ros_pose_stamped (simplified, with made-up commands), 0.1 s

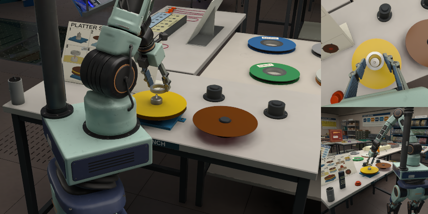R 344 372 132, 36 23 -90, 54 -84 1, 62. Base. Camera -286 -936 768, 39 80 -45, 90 -44 1
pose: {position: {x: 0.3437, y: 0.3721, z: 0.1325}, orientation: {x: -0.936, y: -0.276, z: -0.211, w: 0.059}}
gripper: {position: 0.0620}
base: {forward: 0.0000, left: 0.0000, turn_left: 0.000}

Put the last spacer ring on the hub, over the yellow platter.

pose: {position: {x: 0.3386, y: 0.3720, z: 0.1235}, orientation: {x: -0.936, y: -0.278, z: -0.208, w: 0.059}}
gripper: {position: 0.0507}
base: {forward: 0.0001, left: 0.0000, turn_left: 0.000}
